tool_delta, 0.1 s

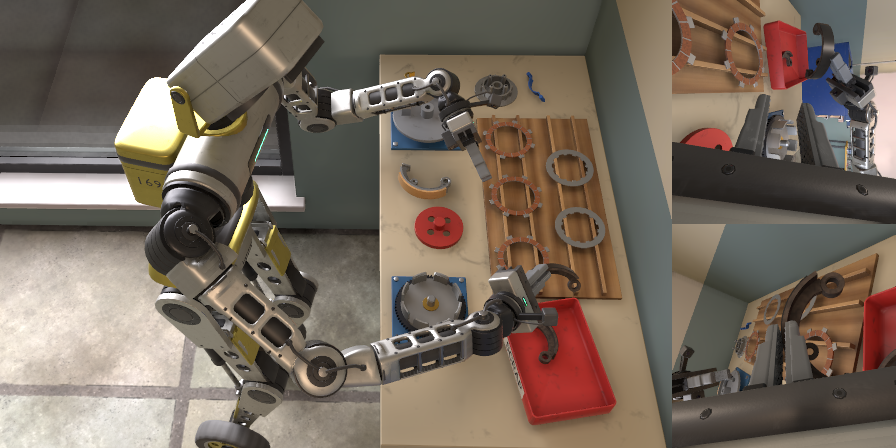R 355 1274 762, 63 28 73, 40 68 -61, 5. L 276 1284 1004, 38 36 -85, -25 -84 -47, 27. Base. Camera 1435, -2 82 57, 100 2 0

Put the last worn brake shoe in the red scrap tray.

R505527487484494491495 L481489493518493506500 B500500500
